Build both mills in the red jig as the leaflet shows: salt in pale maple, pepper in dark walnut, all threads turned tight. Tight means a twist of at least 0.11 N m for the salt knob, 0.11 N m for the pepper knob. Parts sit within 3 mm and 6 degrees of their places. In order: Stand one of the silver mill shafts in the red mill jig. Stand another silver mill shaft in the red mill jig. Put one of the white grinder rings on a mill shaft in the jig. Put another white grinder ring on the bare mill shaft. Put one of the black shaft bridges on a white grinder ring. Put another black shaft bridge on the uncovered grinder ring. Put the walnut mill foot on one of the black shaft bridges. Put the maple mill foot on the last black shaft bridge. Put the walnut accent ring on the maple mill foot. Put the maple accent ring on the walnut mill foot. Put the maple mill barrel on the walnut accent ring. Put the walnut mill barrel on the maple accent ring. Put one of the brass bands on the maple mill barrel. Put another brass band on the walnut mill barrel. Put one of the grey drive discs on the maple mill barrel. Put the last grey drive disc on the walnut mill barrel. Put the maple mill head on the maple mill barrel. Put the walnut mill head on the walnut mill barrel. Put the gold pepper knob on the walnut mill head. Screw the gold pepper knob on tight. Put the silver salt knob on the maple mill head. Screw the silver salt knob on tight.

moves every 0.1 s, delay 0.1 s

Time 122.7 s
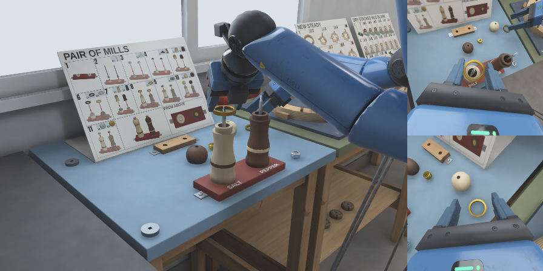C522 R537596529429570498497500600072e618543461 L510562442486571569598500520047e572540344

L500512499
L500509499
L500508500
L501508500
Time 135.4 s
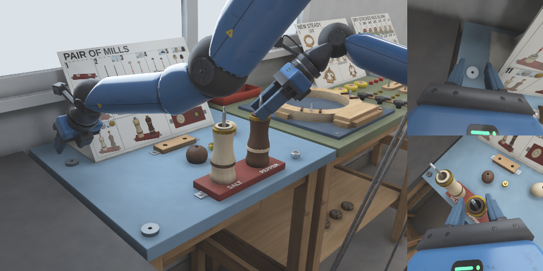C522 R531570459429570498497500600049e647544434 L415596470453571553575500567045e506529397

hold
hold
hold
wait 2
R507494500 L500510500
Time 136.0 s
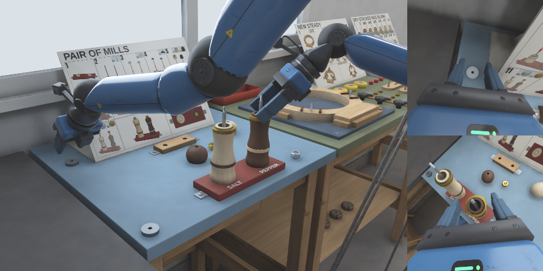C522 R531571459429571498497500600070e646544434 L415596470453571553575500567045e506529397

R515489500 L500520500
R520487501 L500519500
R521486503 L500513499500500500460
R517490510 L500507499500500500460
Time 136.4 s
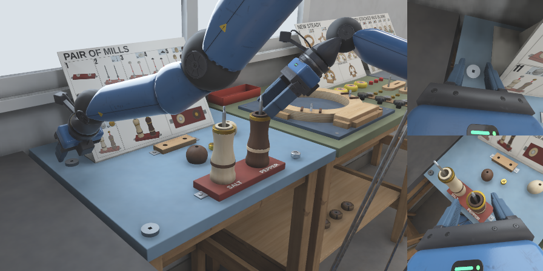C522 R538566460429571498497500600070e652543431 L415603470453571553575500567045e502526399

R511495520 L500503499500500500460
R505501529 L500500500500500500461
R498506536
R489511539
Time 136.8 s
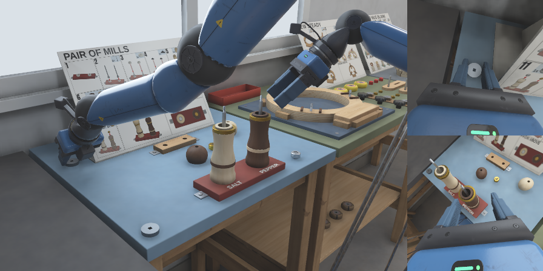C522 R542565469429571497497500600070e646544428 L415604470453571553575500567033e502526400

R482515539
R476518536
R474520533 L500500500
R475520530
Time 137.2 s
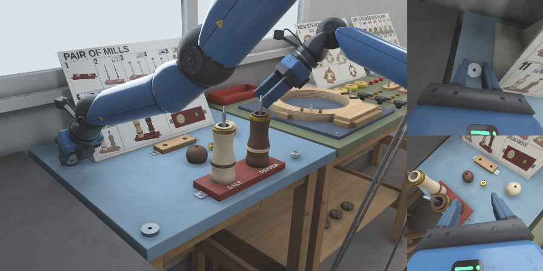C522 R533572486429571497496501600070e632546438 L415604470453571553575500567033e502526400

R477519526
R482515520
R488510514
R494504507
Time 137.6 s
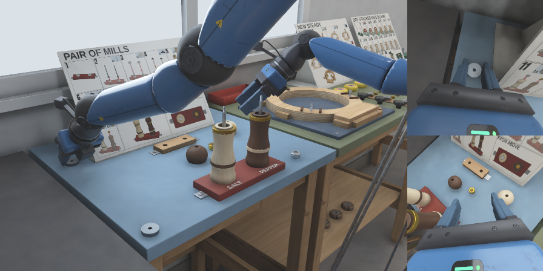C522 R524579497429571497496501600070e624546445 L415604470453571553575500567033e502526400

R498501502
hold
hold
hold
hold
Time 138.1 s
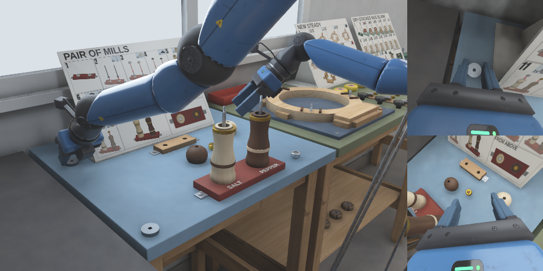C522 R523580498429571498497500600070e624546446 L415604470453571553575500567033e502526400

R500498500 L500498500
R500491500e500492500 L500492500e500492500
R500483500e500483500 L500483500e500483500
R501477499e500479500 L501476500e502480499
R501474499e500479500 L501473499e505483497
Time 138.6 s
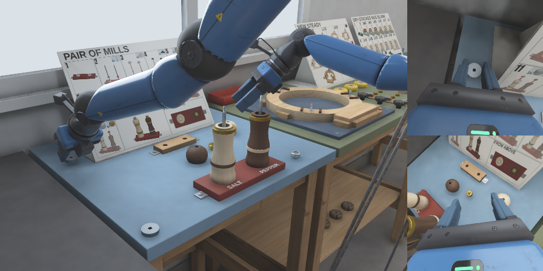C522 R523575498429571498497500600070e624540446 L414599470453571553575500567033e502520399

R501476500e500480500 L501475499e503482498
R500480500e500480500 L500479500e500479500
R500481500e500480500 L500481501e499479501
R500482500e500480500 L500482501e499478501
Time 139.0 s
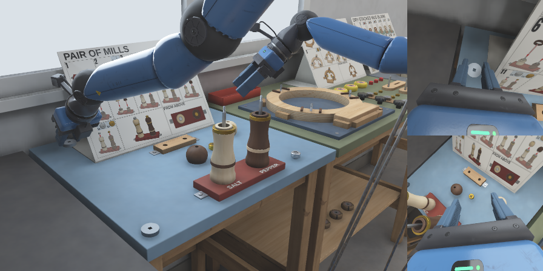C522 R523564498429571498497500600070e624531446 L415589470453571553575500567033e503512399

R500487500e500481500 L500487500e496477503
Le496486502
hold
hold
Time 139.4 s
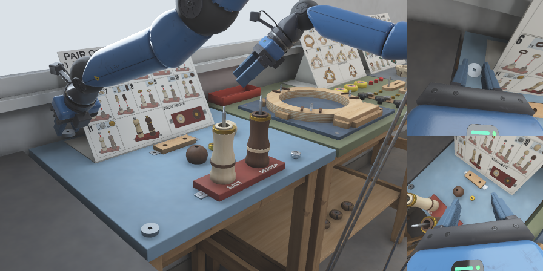C522 R523560498429571498497500600070e624526445 L415584470453571553575500567033e502506400

hold
hold
L507497498500504500500
L516495496500508500500
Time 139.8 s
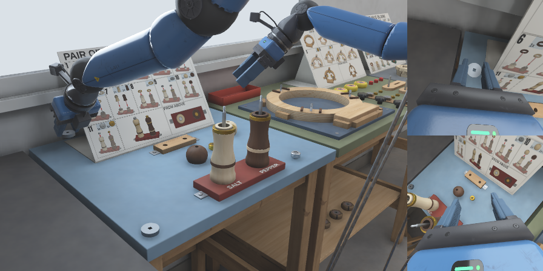C522 R523560498429571498497500600070e624526445 L415584470453571553575500566033e503507399

L525493493500512500500
L531490492500515500500
L536488491500517500500
L539487491500517500500
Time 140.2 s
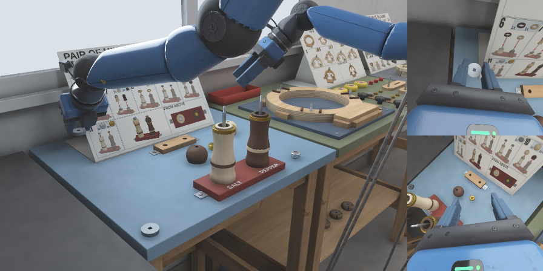C522 R523560498429571498497500600070e624526445 L427581467464571560586501550033e514516390

L540486491500518500500
L541486490501518500500
L541486489501518499500
L542485489500518499500
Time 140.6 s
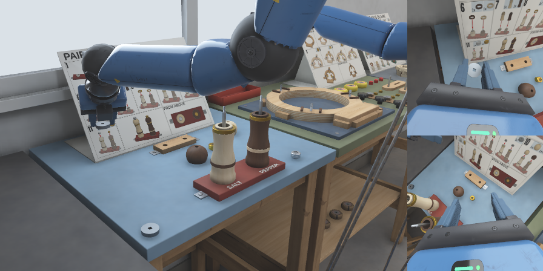C522 R523560498429571498497500600070e624526445 L444575462481571568597501526033e525522382

L542485489500518500500
L543485488500519500500
L543484487500519499500
L543484487500518499500
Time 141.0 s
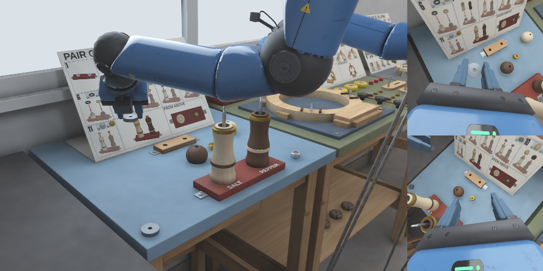C522 R523560498429571498497500600070e624526445 L463568457500571570600501499033e534525376

L543485487500518499500
L543485487500518499500
L543484487500518499500
L544485486500518499500
